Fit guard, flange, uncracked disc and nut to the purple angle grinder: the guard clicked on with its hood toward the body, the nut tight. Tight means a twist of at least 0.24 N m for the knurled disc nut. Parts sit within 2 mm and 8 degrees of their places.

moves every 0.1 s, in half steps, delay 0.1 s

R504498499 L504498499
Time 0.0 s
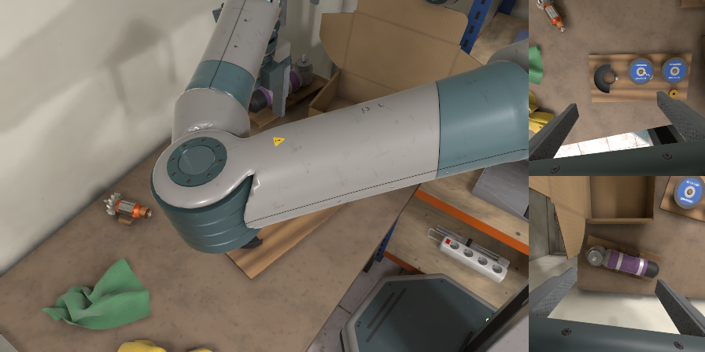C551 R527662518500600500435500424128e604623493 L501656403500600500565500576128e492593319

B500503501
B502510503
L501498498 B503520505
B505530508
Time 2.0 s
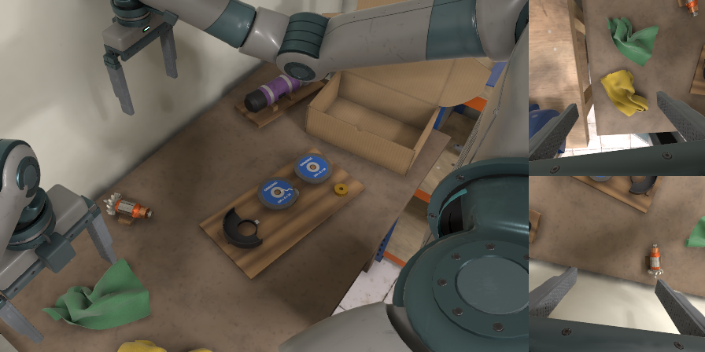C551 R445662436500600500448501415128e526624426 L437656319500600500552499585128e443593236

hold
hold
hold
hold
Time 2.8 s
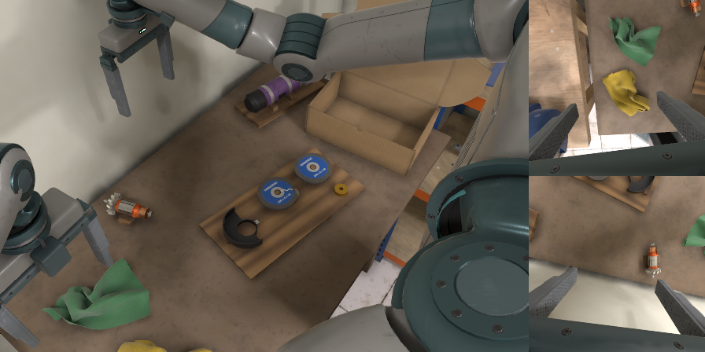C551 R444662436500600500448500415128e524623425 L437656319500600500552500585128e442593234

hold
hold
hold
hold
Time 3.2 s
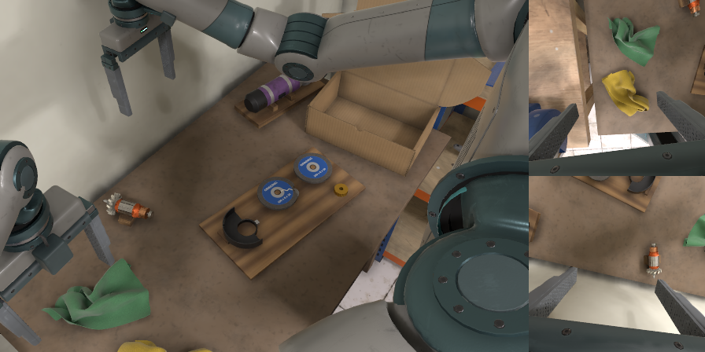C551 R444662436500600500448500415128e524623425 L437656319500600500552500585128e442593234

R519506507500500500460 L514500514500500500486
R538516514500498500460e528518523 L526504533
R569532527500494500460e560536547 L548510562
R593542536500484500460e588542568 L567514586500496500500
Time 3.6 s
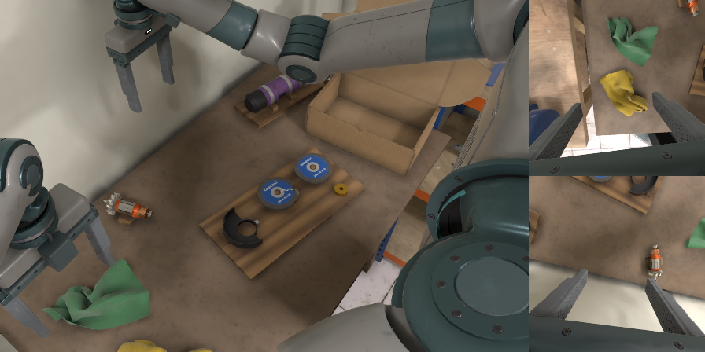C551 R447664437500600500448500414086e526625426 L439657322500600500552500585114e442594236

R617556546500466500460e618536598 L583518606500490500500
R630562551498446499460e639514620 L593522621500484500500
R639566552498432499460e655486637 L597524626500478500500
R643568552496424499483e657464635 L599526627500472500500
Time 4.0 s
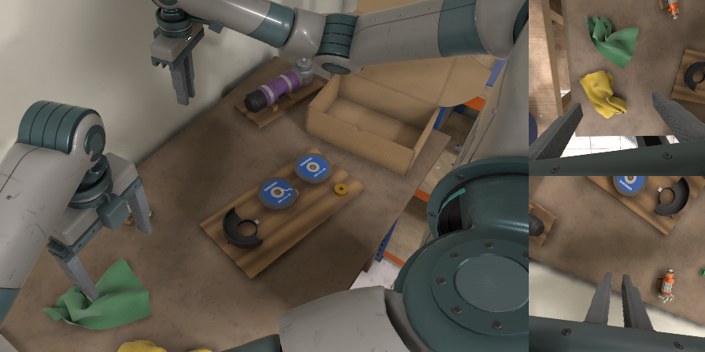C551 R465673445499600502466501406003e544631440 L452660339501600500547500588114e439599253

R646570548496420499500e655464613 L599526627500470500500
R648570549496420499500 L599530625500468500500
R646570548496420499500 L598536624502468501500
R644568550498420499500 L596542624502468501500
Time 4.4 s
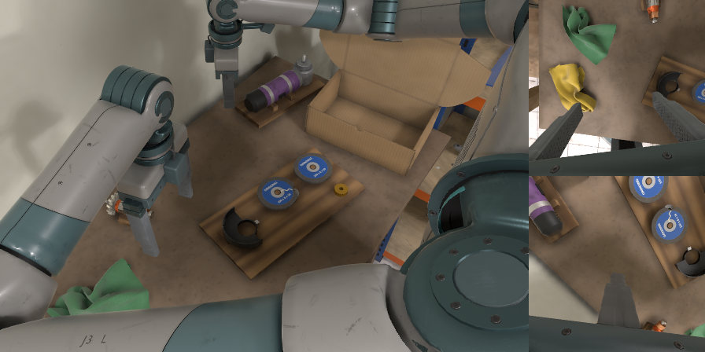C551 R488684453499600501510501401000e570627459 L468665360501600499531501595114e440607277

R641568551498420499500 L595550621502468501500
R639568550499420497500e631486526 L593554621502468501500
R637574549499420497500e623486519 L591562618502468501500
R629582549500422500500 L588566615502468501500
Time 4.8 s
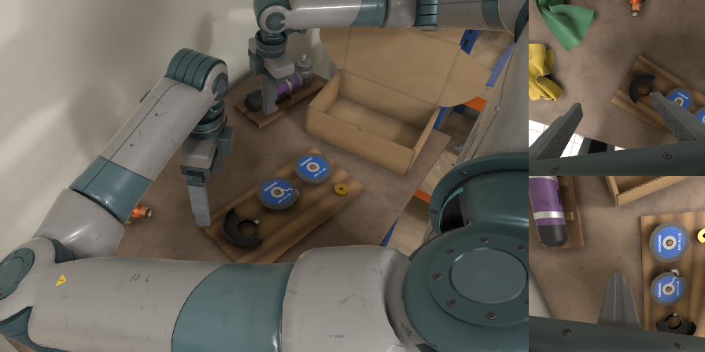C551 R511696462500600500553500415000e594625466 L483673380500600499513501599114e448617301

R618596545500434500500 L587572612502468501500e581546612
R600606540500448500500 L586576610502468501500e587542606
R576606532500466500500 L584580609502468501500e594540600
R551598525 L581586606504470501500e601538598
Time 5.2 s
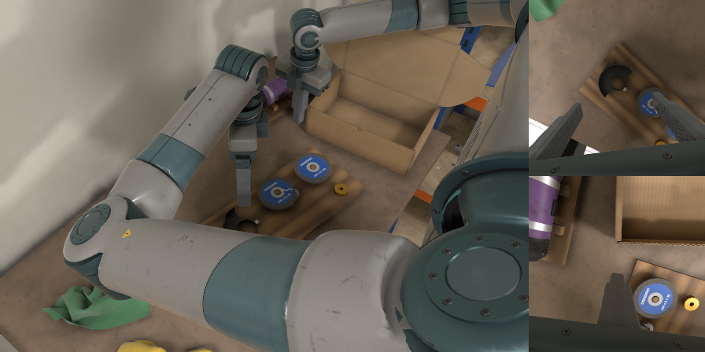C551 R531715470500600499581500441000e613623467 L499687401501600499492501600114e465626324

R529578515 L576594602504472501500
R516558508 L571602593504474501500
R508532503 L558608574504480501500
L542608554
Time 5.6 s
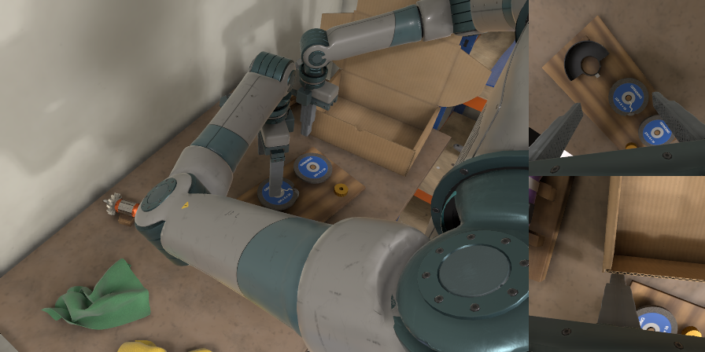C551 R535725472500600499583500444000e614626465 L510701416501600499479501598114e478631335

L523594530504494501500
L510572514
L501542503
R499498497 L501520498502500501500
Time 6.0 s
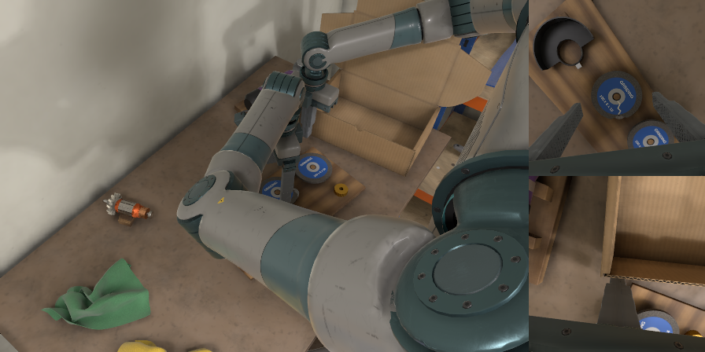C551 R535727472500600500583500444000e614627465 L515716422500600499475501597114e490636341

hold
R501498498 L499500497
hold
hold
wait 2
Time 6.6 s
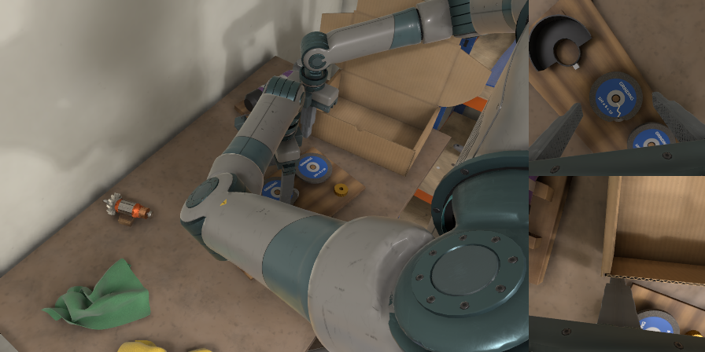C551 R535727472500600500583500444000e614627465 L514718422500600500475500597114e491637341

R501494496 L500496494
R502494494 Le496492505
hold
hold
hold
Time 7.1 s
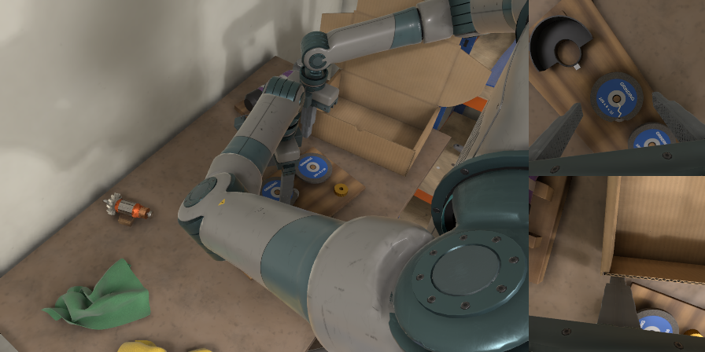C551 R535726472500600500583500444000e614627465 L514717421500600500475500597114e490636341

hold
R502498501 L501500498
R505498504 L503504497
R508498507 L503508497
R510498508 L503510497
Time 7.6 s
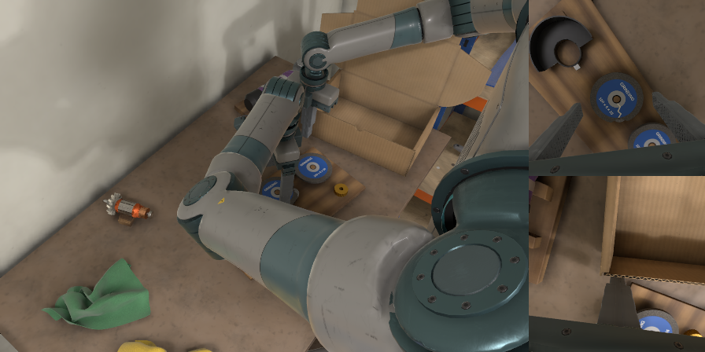C551 R535726472500600500583500444000e614626465 L514718422500600500475500597114e490636341

R510496508 L503512497
R511496510 L501512498
R511496510 L501512498
R511498510 L501512498
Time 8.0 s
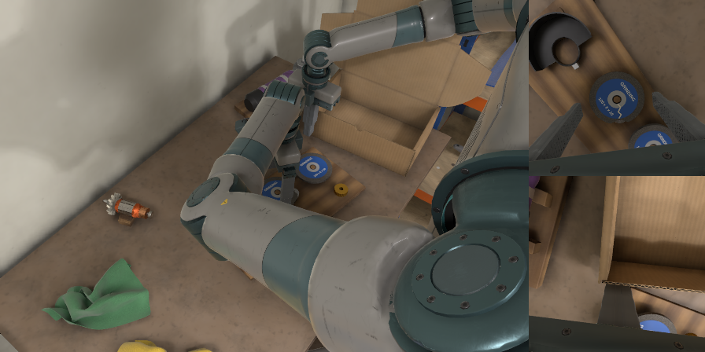C551 R537726474500600500583500444000e615625465 L515720421500600500475500597114e492637341

R512498509500502500500 L503512497
R512498509500504500500 L501512496
R511498510 L501514498
R511498510500506500500 L501514498
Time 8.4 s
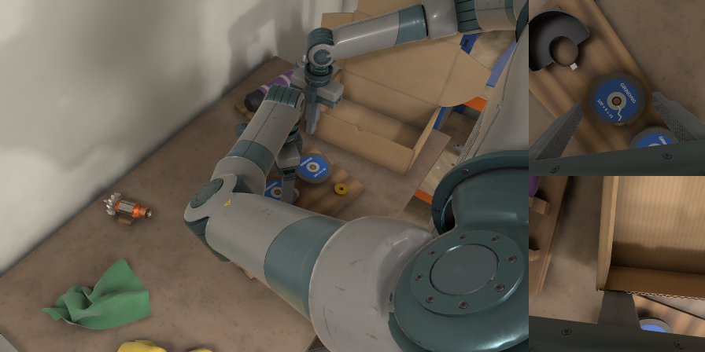C551 R538726476500600500582500443000e616625466 L515722422500600500475500597114e493637341

R511498510500506500500 L501514498
R511496510500508500500 L503512497
R511496510 L501512496
R511496510500508500500 L501512496
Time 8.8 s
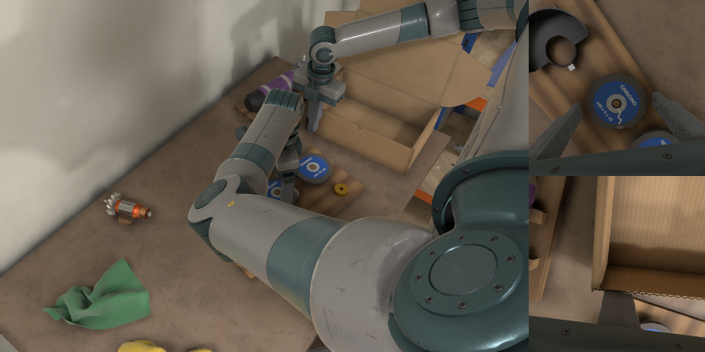C551 R540726478500600499580500440000e617624466 L515725422500600500475500597114e494638341

R510498508 L501512498
R511498510502508501500 L501512498
R511498510502508501500 L501510498
R511498510
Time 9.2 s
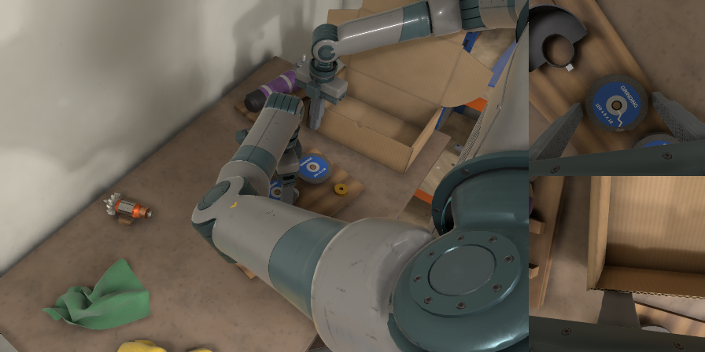C551 R542726480500600499578500437000e618624466 L515727422500600500475500597114e495639341

R512498509500506500500
R512498509500506500500
R511498510500508500500
R511498510500508500500
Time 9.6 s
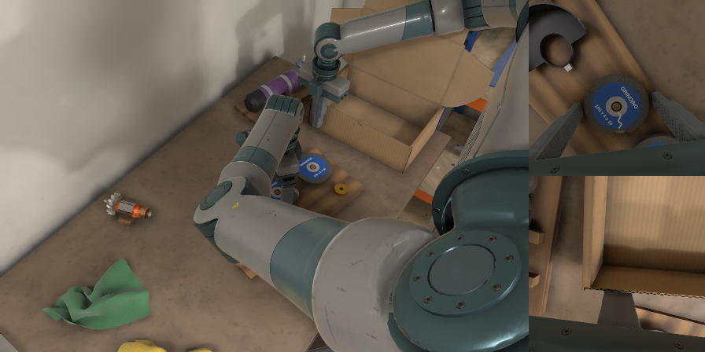C551 R543726482500600500576500435000e620623466 L515728422500600500475500597114e496639341

R511498510500508500500
R512498509501506498500
R512498509500506500500
R510496508500506500500
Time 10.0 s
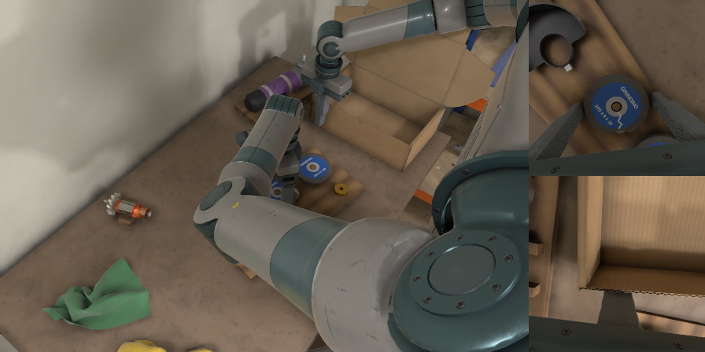C551 R545726484500600500573500431000e620622466 L515728422500600500475500597114e496639341

R511496510500506500500
R511498510500508500500
R509498510
hold
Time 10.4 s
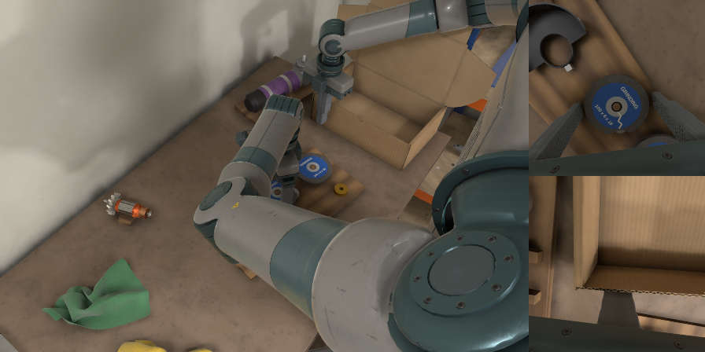C551 R547726486500600500570500429000e621622466 L515728422500600500475500597114e496639341

hold
hold
hold
L501498496500500500460
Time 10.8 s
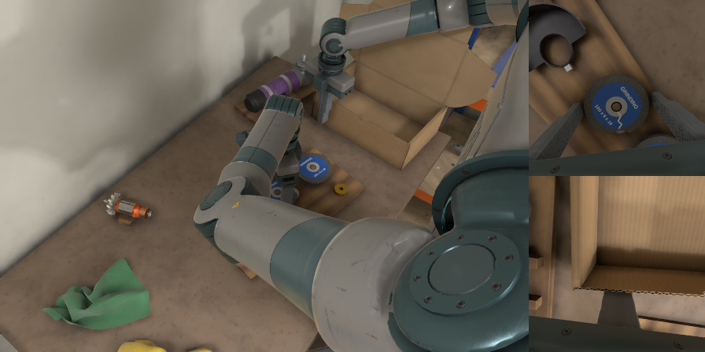C551 R547726487500600500569500428000e622622467 L515728422500600500475500597114e496639341

L501498496500500500460
L501498496500500500460
L501498498500500500490
R499496496 L501496498500500500490
R491488484 L501484498500500500490
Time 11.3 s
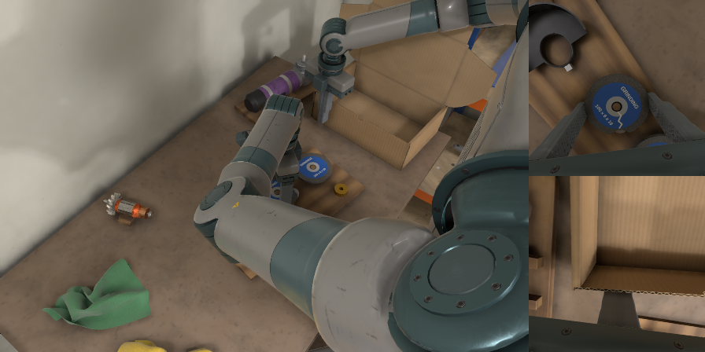C551 R547726487500600500569500428000e622622466 L515728422500600500475500597099e496639341

R479476471 L501466498
R462458446 L498434495
R450442420 L491408488e451472493
R442430401500502500500 L473400469501500498500
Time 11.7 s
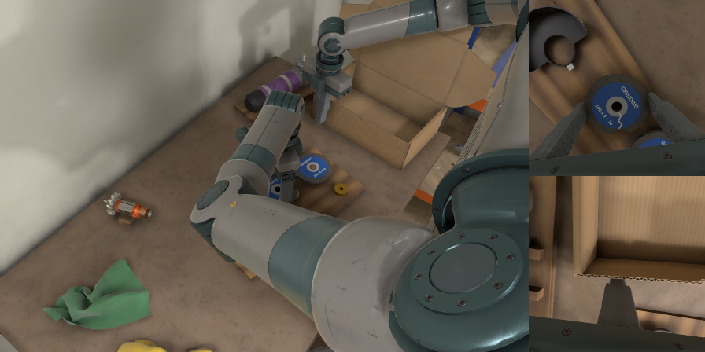C551 R544724483500600500569500428000e621622467 L515724422500600500475500597099e494638341

R441426387 L448410443
R437432380501504498500 L420440414
R433444372501506498500 L399466391e402496399
R431460367 L387486378e403496384
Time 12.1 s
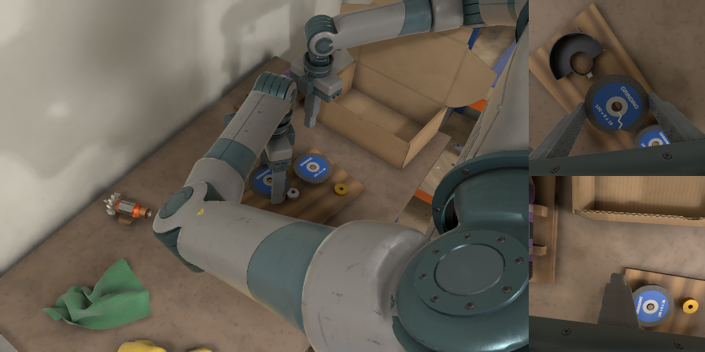C551 R535712466500600500568500427000e617623467 L508710415500600501475499597099e481635333

R430474364500506500500 L382494373e409494376
R428486364500506500500 L380496372e416490372
R428494364500506500500 L380498372e423486370
R426496363500506500500 L380498372e432480371
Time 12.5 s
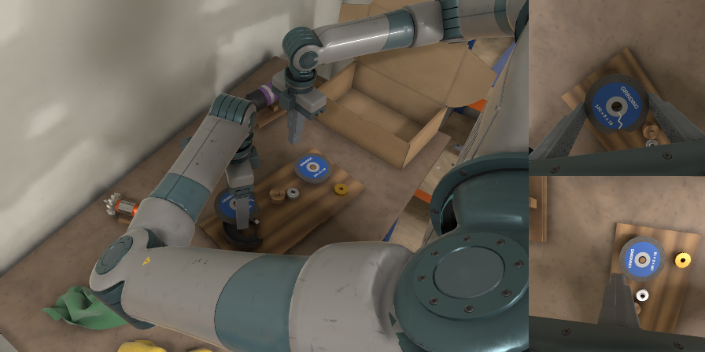C551 R523708445500600500566500425000e605631463 L489708395501600501475500597099e465635313

R426496363 L380498372e440476370
R426496363500506500500 L380498374e447472370
R428498364 L382498374e454468373
R429498368500506500500 L387498378e462466380
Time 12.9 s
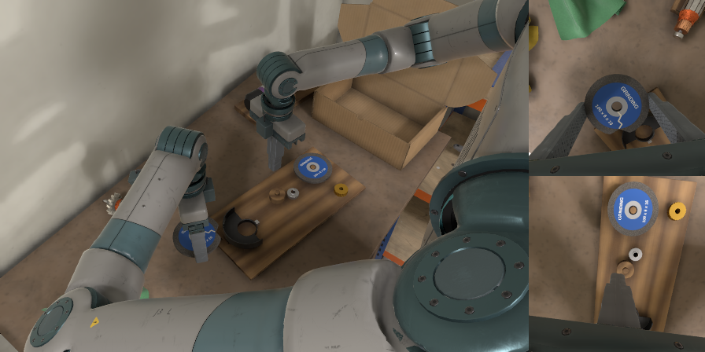C551 R511707423500600500563500423000e589641454 L469708375501600500475500597099e454631291

R433498374 L396496388e471466392
R446498397 L416496408e481472417
R460498422 L439496433e488480440
R478498456 L465498462e494488468
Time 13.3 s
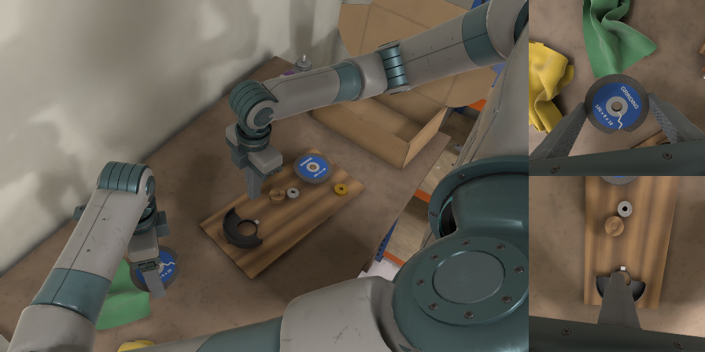C551 R499707402501600500561500421000e573648442 L451708356501600500475500597099e449626272

R491498478
hold
hold
hold
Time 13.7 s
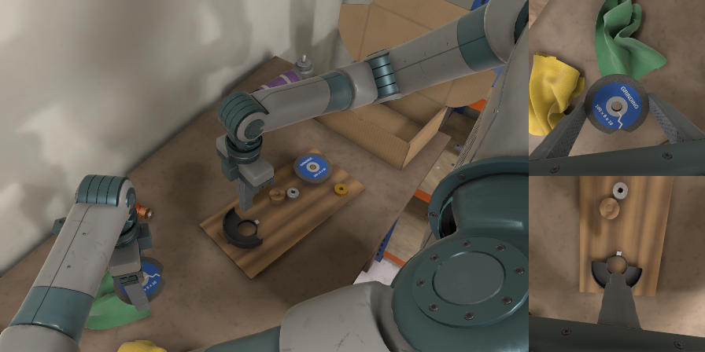C551 R496707397501600500561500421000e569649438 L446708352501600500475500597099e448625268

hold
hold
R502498501 L504498499
R503500503
hold
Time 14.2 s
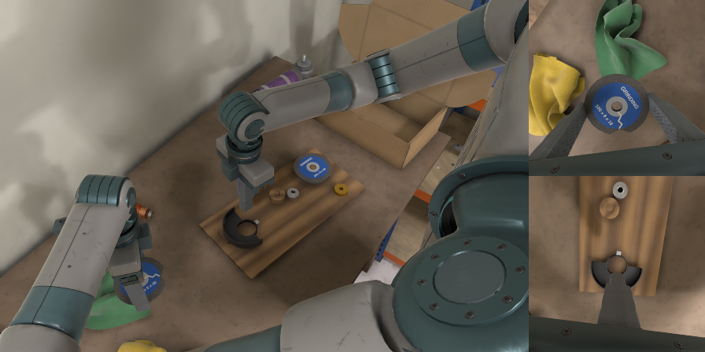C551 R496707396500600500561500421000e569649438 L447708352501600500475500597099e448625268

hold
hold
hold
R503510499500500500540
R503522499500500500540
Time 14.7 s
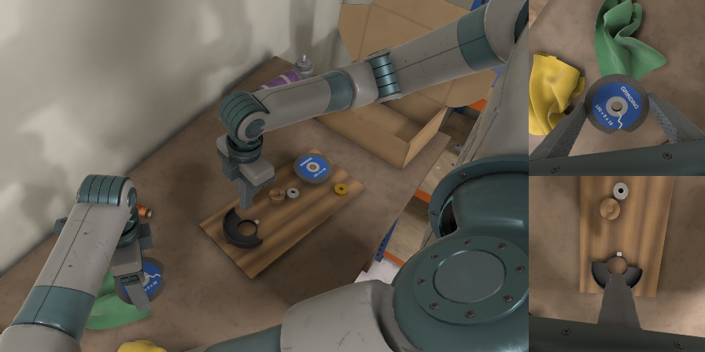C551 R496707397500600500561500421000e569649439 L447708352501600500475500597099e448625268

R503534499500500500540
R503538499499502502540
R503540499499502502540
R503540499499500502540
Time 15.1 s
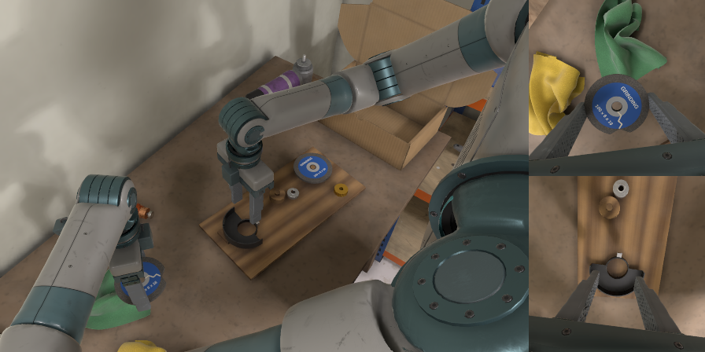C551 R496712397500600500561500421073e570650438 L447708352501600500475500597099e448625268

R502540501500500500540
R502540501500500500516
R501542498
R503544499
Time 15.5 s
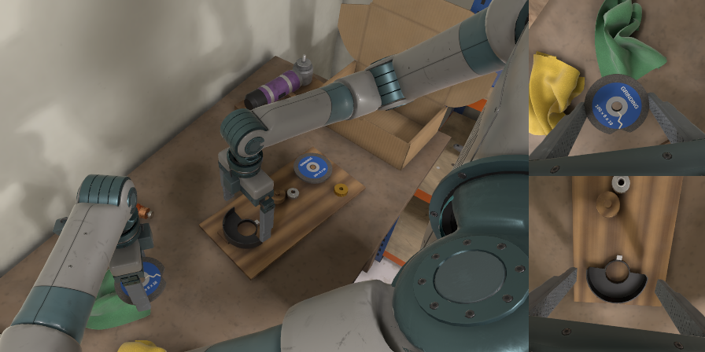C551 R496719397500600500561500421128e572652436 L447708352501600500475500597099e448625268

R503542499
R503536499
R502524501
hold
